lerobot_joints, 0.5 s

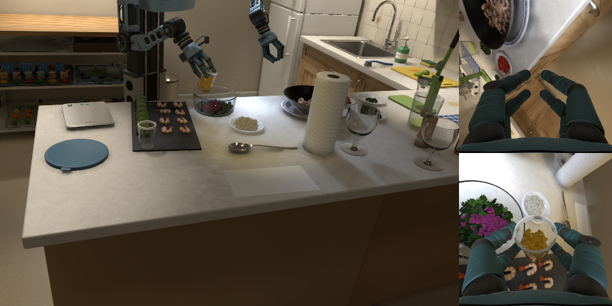R joints -2 4 2 120 16 -74 29, 524 -215 1090, 69 19 -70, 68 -52 52, 50, tips 19 -33 131, 19 33 131, -19 32 131, -19 -32 131. L joints 70 70 -96 118 35 -59 77, 511 308 1073, 57 12 -81, -80 -13 -58, 15, tips 19 16 131, 19 -15 131, -19 -16 131, -19 15 131. Torso joints 912. Base. Camera 1525 -1374 1570, -52 71 -47, 77 63 9
{"right_j1.pos": -1.9, "right_j2.pos": 3.5, "right_j3.pos": 2.4, "right_j4.pos": 120.1, "right_j5.pos": 15.8, "right_j6.pos": -74.2, "right_j7.pos": 28.7, "right_grip.pos": 45, "right_thumb_x.pos": 18.6, "right_thumb_y.pos": -33.0, "right_thumb_z.pos": 131.1, "right_index_x.pos": 18.6, "right_index_y.pos": 33.0, "right_index_z.pos": 131.5, "right_middle_x.pos": -18.6, "right_middle_y.pos": 32.1, "right_middle_z.pos": 131.2, "right_ring_x.pos": -18.6, "right_ring_y.pos": -31.8, "right_ring_z.pos": 131.2, "left_j1.pos": 69.7, "left_j2.pos": 70.2, "left_j3.pos": -95.6, "left_j4.pos": 117.6, "left_j5.pos": 34.5, "left_j6.pos": -59.4, "left_j7.pos": 76.6, "left_grip.pos": 13, "left_thumb_x.pos": 18.5, "left_thumb_y.pos": 15.7, "left_thumb_z.pos": 131.1, "left_index_x.pos": 18.6, "left_index_y.pos": -15.1, "left_index_z.pos": 131.2, "left_middle_x.pos": -18.6, "left_middle_y.pos": -15.6, "left_middle_z.pos": 131.0, "left_ring_x.pos": -18.6, "left_ring_y.pos": 15.3, "left_ring_z.pos": 130.8, "t1.pos": 912.5, "forward.pos": 0.0, "left.pos": 0.0, "turn_left.pos": 0.0}

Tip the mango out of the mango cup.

{"right_j1.pos": -4.5, "right_j2.pos": 3.8, "right_j3.pos": -17.6, "right_j4.pos": 118.3, "right_j5.pos": -25.0, "right_j6.pos": -68.7, "right_j7.pos": 32.2, "right_grip.pos": 31, "right_thumb_x.pos": 18.6, "right_thumb_y.pos": -26.5, "right_thumb_z.pos": 130.3, "right_index_x.pos": 18.6, "right_index_y.pos": 22.1, "right_index_z.pos": 129.8, "right_middle_x.pos": -18.6, "right_middle_y.pos": 23.2, "right_middle_z.pos": 129.7, "right_ring_x.pos": -18.6, "right_ring_y.pos": -23.1, "right_ring_z.pos": 129.6, "left_j1.pos": 69.7, "left_j2.pos": 70.2, "left_j3.pos": -95.6, "left_j4.pos": 117.6, "left_j5.pos": 34.5, "left_j6.pos": -59.4, "left_j7.pos": 76.6, "left_grip.pos": 13, "left_thumb_x.pos": 18.5, "left_thumb_y.pos": 16.0, "left_thumb_z.pos": 131.2, "left_index_x.pos": 18.6, "left_index_y.pos": -15.5, "left_index_z.pos": 131.0, "left_middle_x.pos": -18.6, "left_middle_y.pos": -15.8, "left_middle_z.pos": 130.9, "left_ring_x.pos": -18.6, "left_ring_y.pos": 15.7, "left_ring_z.pos": 130.7, "t1.pos": 912.5, "forward.pos": 0.1, "left.pos": -0.1, "turn_left.pos": 0.0}
